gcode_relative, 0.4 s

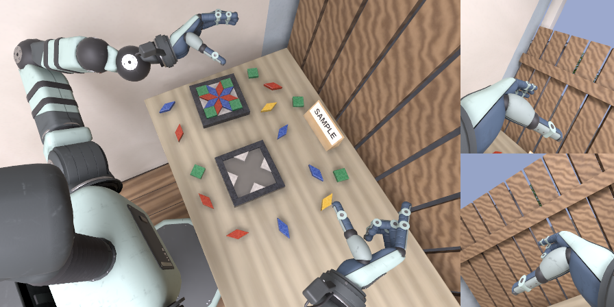R 460 -188 481, 62 78 -9, 78 -59 22, 60, tips 13 -11 103, 13 88 104, 5 37 65, -8 34 59. L 470 227 465, 68 -73 -9, -72 -64 -26, 81, tips 13 10 103, 18 -89 104, 3 -89 105, -11 -90 102. Base. Camera 234 -135 906, 21 31 -93, 83 -56 0

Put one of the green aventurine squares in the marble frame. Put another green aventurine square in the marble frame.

T1 G91 G1 X0.0 Y0.0 Z0.0 A0.0 B0.0 C0.0 S59.9
T1 M100 (middle) 0.4 0.9 -1.2
T1 M100 (ring) -0.3 0.9 -2.8
T2 G91 G1 X0.0 Y0.0 Z0.0 A0.0 B0.0 C0.0 S73.6
T2 M100 (index) -3.0 0.0 0.0
T2 M100 (middle) 0.0 36.0 -10.0
T2 M100 (ring) 0.0 28.0 -1.0
